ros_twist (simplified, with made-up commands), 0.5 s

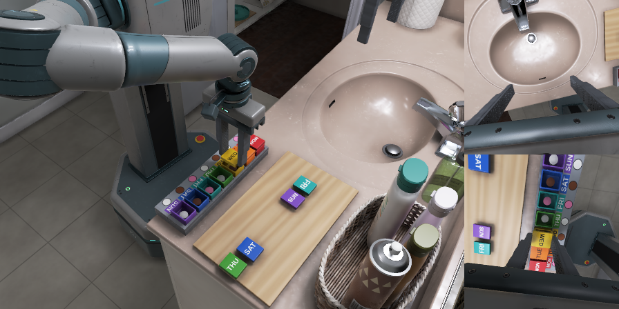R 484 -158 75, 0 0 -100, -99 -10 0, 43. L 550 283 243, 0 0 -100, 0 -100 0, 128. Camera 899 -579 726, -47 48 -74, 71 70 0

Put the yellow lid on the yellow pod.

right_twist: {linear: {x: 0.000, y: 0.000, z: -0.015}, angular: {x: 0.00, y: 0.00, z: 0.00}}
right_gripper: {position: 0.037}
left_twist: {linear: {x: 0.000, y: 0.000, z: 0.000}, angular: {x: 0.00, y: 0.00, z: 0.00}}
left_gripper: {position: 0.128}
